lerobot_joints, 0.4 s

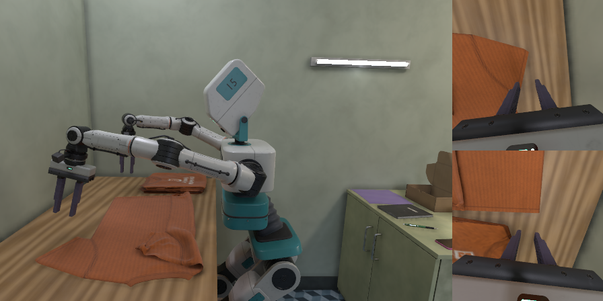R joints 115 22 -112 51 -66 92 -65, 614 -223 127, 8 0 -100, 100 2 8, 36. L joints 113 21 -115 41 -71 84 -76, 675 282 125, 23 6 -97, 97 -5 23, 42. Torso joints 202. Base. Camera 195 1207 518, -6 -98 -19, -100 5 3
{"right_j1.pos": 115.5, "right_j2.pos": 21.7, "right_j3.pos": -112.2, "right_j4.pos": 51.2, "right_j5.pos": -66.0, "right_j6.pos": 91.7, "right_j7.pos": -65.0, "right_grip.pos": 28, "left_j1.pos": 113.0, "left_j2.pos": 21.0, "left_j3.pos": -114.5, "left_j4.pos": 40.9, "left_j5.pos": -71.2, "left_j6.pos": 84.5, "left_j7.pos": -75.9, "left_grip.pos": 33, "t1.pos": 202.4, "forward.pos": 0.0, "left.pos": 0.0, "turn_left.pos": 0.0}

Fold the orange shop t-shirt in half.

{"right_j1.pos": 111.1, "right_j2.pos": 16.2, "right_j3.pos": -111.6, "right_j4.pos": 45.6, "right_j5.pos": -66.0, "right_j6.pos": 90.9, "right_j7.pos": -67.3, "right_grip.pos": 28, "left_j1.pos": 111.1, "left_j2.pos": 20.2, "left_j3.pos": -118.5, "left_j4.pos": 41.6, "left_j5.pos": -77.1, "left_j6.pos": 82.8, "left_j7.pos": -81.9, "left_grip.pos": 33, "t1.pos": 202.4, "forward.pos": 0.0, "left.pos": 0.0, "turn_left.pos": 0.0}
